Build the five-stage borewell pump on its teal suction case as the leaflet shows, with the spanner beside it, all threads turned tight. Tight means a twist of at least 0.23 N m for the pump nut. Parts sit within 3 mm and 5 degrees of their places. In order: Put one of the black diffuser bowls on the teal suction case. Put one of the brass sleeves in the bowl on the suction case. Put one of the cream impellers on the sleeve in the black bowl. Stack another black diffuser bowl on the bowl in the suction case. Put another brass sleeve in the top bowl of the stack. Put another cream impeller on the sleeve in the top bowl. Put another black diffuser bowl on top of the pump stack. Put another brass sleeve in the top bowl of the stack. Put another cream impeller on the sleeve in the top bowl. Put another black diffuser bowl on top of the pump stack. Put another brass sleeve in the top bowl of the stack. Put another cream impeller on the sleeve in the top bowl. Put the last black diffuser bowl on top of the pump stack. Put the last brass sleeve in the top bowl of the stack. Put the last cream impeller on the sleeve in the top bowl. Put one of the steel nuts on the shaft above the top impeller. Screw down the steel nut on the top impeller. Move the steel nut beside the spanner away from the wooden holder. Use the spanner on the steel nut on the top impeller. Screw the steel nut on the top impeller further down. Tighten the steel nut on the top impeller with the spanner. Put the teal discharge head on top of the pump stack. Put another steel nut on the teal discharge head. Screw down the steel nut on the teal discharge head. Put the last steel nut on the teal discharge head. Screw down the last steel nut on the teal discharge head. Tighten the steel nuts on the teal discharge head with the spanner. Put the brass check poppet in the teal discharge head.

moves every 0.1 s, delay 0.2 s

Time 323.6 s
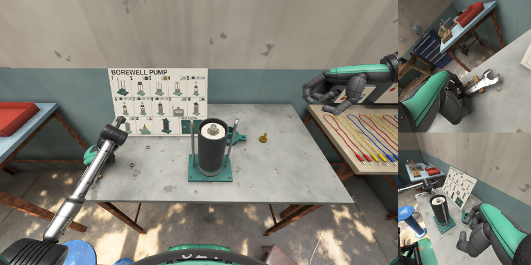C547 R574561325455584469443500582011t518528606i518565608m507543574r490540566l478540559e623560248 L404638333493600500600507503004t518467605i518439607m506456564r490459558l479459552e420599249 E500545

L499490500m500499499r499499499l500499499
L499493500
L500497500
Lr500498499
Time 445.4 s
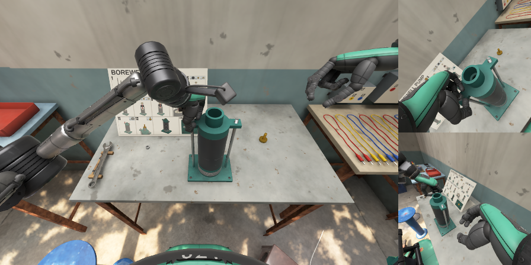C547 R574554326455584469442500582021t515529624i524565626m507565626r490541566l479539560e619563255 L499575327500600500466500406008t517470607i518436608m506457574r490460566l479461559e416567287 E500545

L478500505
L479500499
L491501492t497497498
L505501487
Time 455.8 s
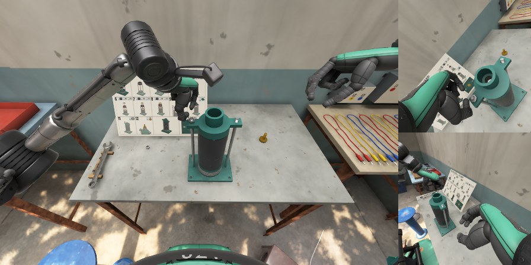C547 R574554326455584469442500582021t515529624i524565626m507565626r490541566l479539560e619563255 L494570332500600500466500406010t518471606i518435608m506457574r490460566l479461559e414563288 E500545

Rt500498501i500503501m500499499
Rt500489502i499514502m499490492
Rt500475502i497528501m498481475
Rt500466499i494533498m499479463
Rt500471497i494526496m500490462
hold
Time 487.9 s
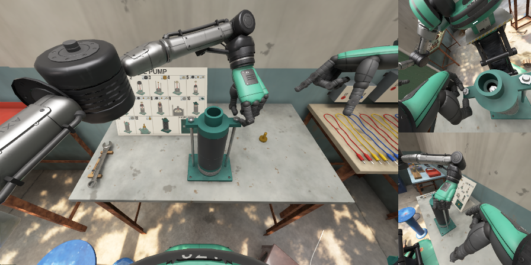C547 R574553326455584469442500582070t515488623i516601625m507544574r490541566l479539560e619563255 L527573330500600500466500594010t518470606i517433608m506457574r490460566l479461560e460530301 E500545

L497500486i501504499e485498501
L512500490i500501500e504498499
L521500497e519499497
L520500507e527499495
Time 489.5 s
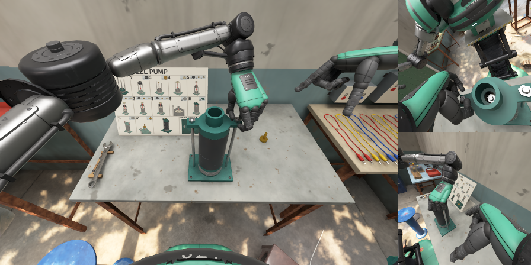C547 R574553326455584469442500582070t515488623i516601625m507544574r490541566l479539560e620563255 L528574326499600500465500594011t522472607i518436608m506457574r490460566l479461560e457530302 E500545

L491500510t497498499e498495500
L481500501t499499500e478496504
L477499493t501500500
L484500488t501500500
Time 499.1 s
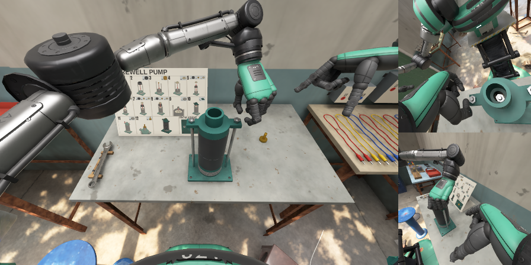C547 R574554326455584469442500582070t515488623i516601625m507544574r490541566l479539560e619563255 L531569326500600500466500594010t517471606i518435608m506457574r490460566l479461560e461527301 E500545

L495513502
hold
L500503500
hold
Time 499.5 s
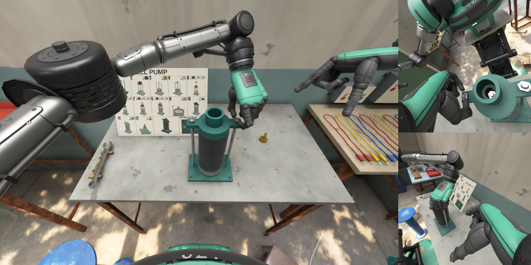C547 R574554326455584469442500582070t515488623i516601625m507544574r490541566l479539560e620563255 L528574327500600500466500594010t517471606i518435608m506457574r490460566l479461560e459530302 E500545

Lt500499500i500501500
hold
L504500501
L512499504
L510499506
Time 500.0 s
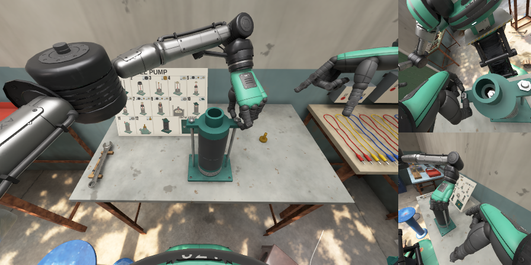C547 R574554326455584469442500582070t515488623i516601625m507544574r490541566l479539560e620563255 L528574327500600500466500594009t517470606i518436608m506457574r490460566l479461560e459530302 E500545

L498500507
L485500504e485496503
L479500496
L482500489
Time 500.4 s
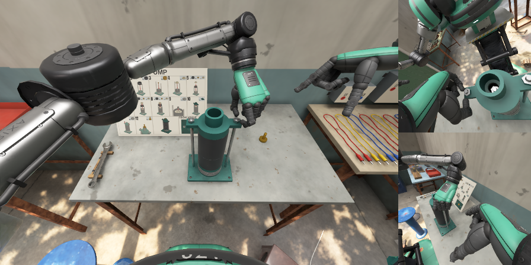C547 R574554326455584469442500582070t515488623i516601625m507544574r490541566l479539560e619563255 L529574330500600500466500594010t517470606i517434608m506457574r490460566l479461560e461530301 E500545

L492500486
L506500488
L518500494
L521500503
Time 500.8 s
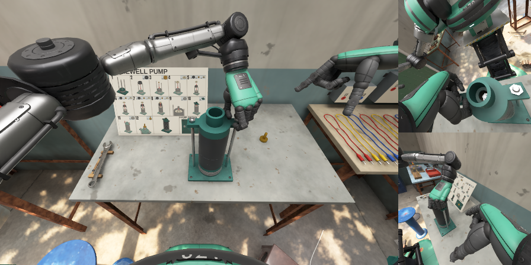C547 R574553325455584469442500582070t515488623i516601625m507544574r490541566l479539560e620563255 L526574325500600500466500594009t517470606i518435608m506457574r490460566l479461560e454529302 E500545

L518500511
L511500514t496497499
L497500511t496497499
L485500504
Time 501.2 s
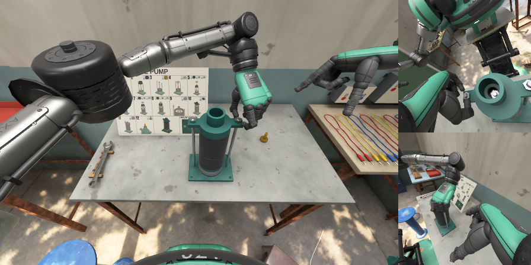C547 R574553326456584469442500582070t515488623i516601625m507544574r490541566l479539560e620563255 L532574328500600500466500594011t519472607i518436608m506457574r490460566l479461560e462530301 E500545

L477500496t499500500e470498505
L481500489e471496504
L491500486
L507499488
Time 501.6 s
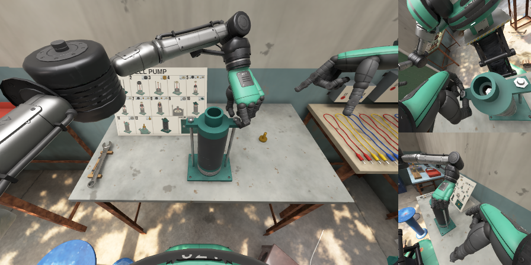C547 R574553326455584469442500582070t515488623i516601625m507544574r490541566l479539560e620563255 L525574328500600501466499594009t517470607i517435608m506457574r490460566l479461560e455529302 E500545

L519500495
L522500503
L518500511
L510501513
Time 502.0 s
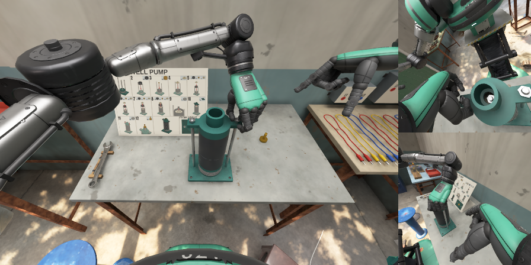C547 R574554326455584469442500582070t515488623i516601625m507544574r490541566l479539560e620563255 L528574325499600500466500594011t522472607i518436608m506457574r490460566l479461560e456530302 E500545

L498500511t495497498
L485500505t499499499
L478499496
L481500489t501500500
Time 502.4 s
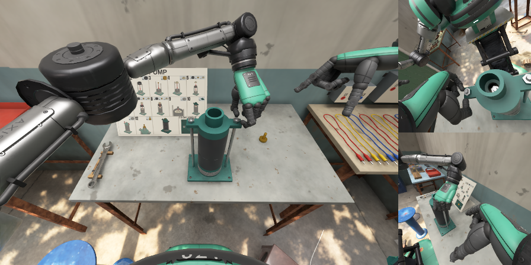C547 R574554326455584469442500582070t515488623i516601625m507544574r490541566l479539560e619563255 L529574330500600500466500594009t516470606i518435608m506457574r490460566l479461560e463530301 E500545

L491500486e480498503
L506500488e496497500
L518500494e513499498
L522499503e526499496
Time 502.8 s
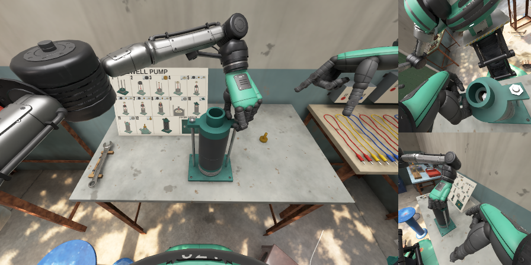C547 R574553326456584469442500582070t515488623i516601625m507544574r490541566l479539560e620563255 L525574325500600500466500594009t517470606i518435608m506457574r490460566l479461560e455530302 E500545

L518500511
L511501514t495499500
L498502511t495497499
L485501505
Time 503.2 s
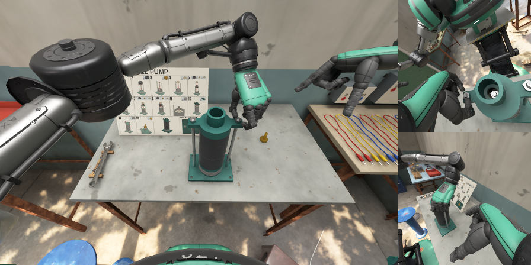C547 R574553326456584469442500582070t515488623i516601625m507544574r490541566l479539560e620563255 L532574328500600500466500594010t519471607i518436608m506457574r490460566l479461560e464530301 E500545

L478499496t499499500
L481500489
L491500486
L506500488t500501500
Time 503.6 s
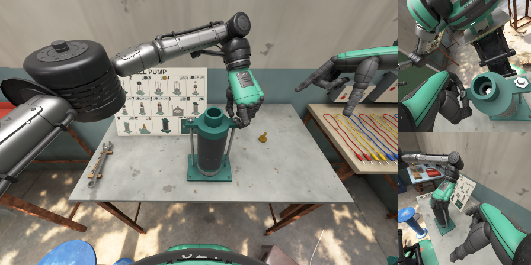C547 R574553326455584469442500582070t515488623i516601625m507544574r490541566l479539560e619563255 L526574328500600500466500594009t517470606i517434608m506457574r490460566l479461560e458530302 E500545

L519500495
L522500503
L518500511
L510500513t493497499
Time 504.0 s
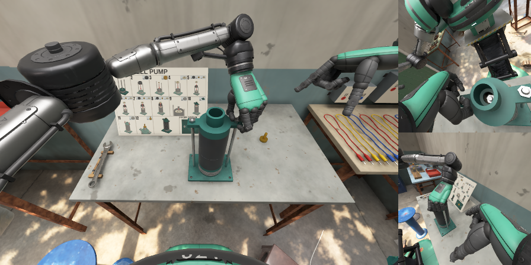C547 R574553326455584469442500582070t515488623i516601625m507544574r490541566l479539560e620563255 L528574325499600500465500594011t522472607i518436608m506457574r490460566l479461560e456530302 E500545

L498500511t495497498e506496498
L485500505
L477500496t501500500
L481500489
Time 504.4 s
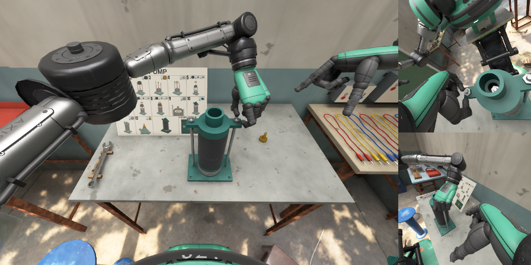C547 R574553326455584469442500582070t515488623i516601625m507544574r490541566l479539560e619563255 L529574330500600500466500594009t517470606i518435608m506457574r490460566l479461560e463530301 E500545

L491500486
L507500488
L519500494
L522500503
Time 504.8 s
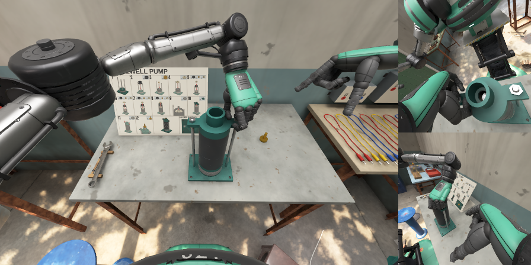C547 R574553325456584469442500582070t515488623i516601625m507544574r490541566l479539560e620563255 L525574325500600500466500594009t518470606i518435608m506457574r490460566l479461560e454530302 E500545

L518499512
L510500514t495498499
L498500511t494497499
L485500504e485496503
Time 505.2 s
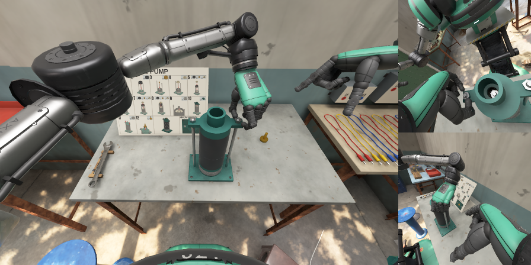C547 R574553325456584469442500582070t515488623i516601625m507544574r490541566l479539560e620563255 L532574328500600500465500594011t520472607i518436608m506457574r490460566l479461560e462530301 E500545

L478500496t499500500
L481500489
L491500486
L506500488
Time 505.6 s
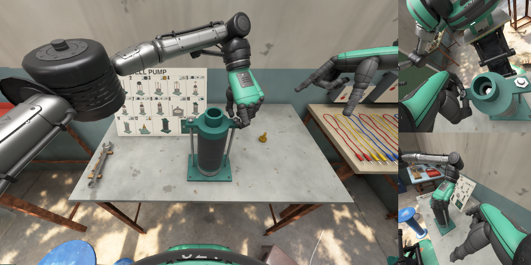C547 R574553326455584469442500582070t515488623i516601625m507544574r490541566l479539560e619563255 L525575328500600500466499594009t517470606i517435608m506457574r490460566l479461560e455530302 E500545

L519500495
L522500503
L519499511
L510500510t493498499
